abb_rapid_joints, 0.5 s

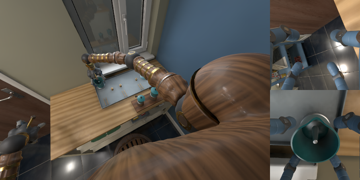R joints 7 75 -94 52 80 -78 0, 822 15 103, -1 0 -100, 69 73 0, 106, tips 0 -63 179, 62 0 179, 0 62 179, -63 0 179. L joints -68 -49 71 128 11 -73 120, 560 578 154, 59 40 -71, 28 -92 -29, 90, tips 0 55 179, 54 0 179, 0 -55 179, -54 0 179. Torso joints 466. Base. Head -29 57. Camera 99 -31 858, 48 -27 -84, -48 -88 0
T_ROB_R: MoveAbsJ [6.7,74.7,-93.7,51.6,80.3,-77.7,-0.3], vmax, fine, tool0;
T_ROB_R: g_MoveTo 105.7;
T_ROB_R: Set_thumb [0.0,-62.9,178.8];
T_ROB_R: Set_index [62.3,0.0,178.8];
T_ROB_R: Set_middle [-0.3,62.4,178.7];
T_ROB_R: Set_ring [-62.5,0.1,178.9];
T_ROB_L: MoveAbsJ [-67.6,-49.0,70.8,127.5,10.9,-73.3,119.7], vmax, fine, tool0;
T_ROB_L: g_MoveTo 89.8;
T_ROB_L: Set_thumb [0.0,54.9,178.7];
T_ROB_L: Set_index [54.4,0.0,178.6];
T_ROB_L: Set_middle [0.0,-54.5,178.7];
T_ROB_L: Set_ring [-54.4,0.0,178.6];
Set_torso [465.9];
Set_base [0.0,0.0,0.0];
Set_head [-28.7,56.5];

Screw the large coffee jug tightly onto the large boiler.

T_ROB_R: MoveAbsJ [6.6,74.6,-94.7,51.2,80.7,-76.7,-0.3], vmax, fine, tool0;
T_ROB_R: g_MoveTo 104.1;
T_ROB_R: Set_thumb [0.0,-60.5,178.7];
T_ROB_R: Set_index [59.9,0.0,178.8];
T_ROB_R: Set_middle [-0.3,60.0,178.7];
T_ROB_R: Set_ring [-60.1,0.1,178.9];
T_ROB_L: MoveAbsJ [-67.5,-48.9,70.6,127.4,10.7,-73.2,119.7], vmax, fine, tool0;
T_ROB_L: g_MoveTo 89.9;
T_ROB_L: Set_index [54.2,0.0,178.2];
T_ROB_L: Set_middle [0.0,-54.3,179.1];
T_ROB_L: Set_ring [-54.1,0.0,178.2];
Set_torso [467.3];
Set_base [0.1,0.0,0.0];
